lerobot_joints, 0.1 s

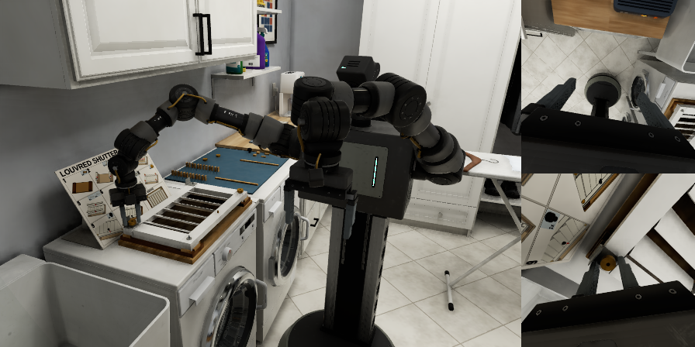R joints -43 125 7 79 -53 32 48, 456 -655 85, 0 0 -100, -84 54 0, 34. L joints 133 -16 -148 46 -74 76 140, 606 59 336, 0 0 -100, 0 -100 0, 110. Torso joints 689. Base. Camera 1216 261 692, -82 -44 -37, -48 88 0
{"right_j1.pos": -42.9, "right_j2.pos": 124.6, "right_j3.pos": 6.8, "right_j4.pos": 79.1, "right_j5.pos": -52.9, "right_j6.pos": 31.5, "right_j7.pos": 48.2, "right_grip.pos": 31, "left_j1.pos": 132.8, "left_j2.pos": -16.2, "left_j3.pos": -147.6, "left_j4.pos": 46.2, "left_j5.pos": -73.5, "left_j6.pos": 75.9, "left_j7.pos": 140.5, "left_grip.pos": 100, "t1.pos": 689.3, "forward.pos": 0.0, "left.pos": 0.0, "turn_left.pos": 0.0}

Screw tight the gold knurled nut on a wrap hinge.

{"right_j1.pos": -41.6, "right_j2.pos": 127.3, "right_j3.pos": 0.3, "right_j4.pos": 80.8, "right_j5.pos": -46.0, "right_j6.pos": 33.6, "right_j7.pos": 20.8, "right_grip.pos": 35, "left_j1.pos": 132.8, "left_j2.pos": -16.2, "left_j3.pos": -147.6, "left_j4.pos": 46.2, "left_j5.pos": -73.6, "left_j6.pos": 75.9, "left_j7.pos": 140.4, "left_grip.pos": 100, "t1.pos": 689.3, "forward.pos": 0.1, "left.pos": 0.0, "turn_left.pos": 0.0}
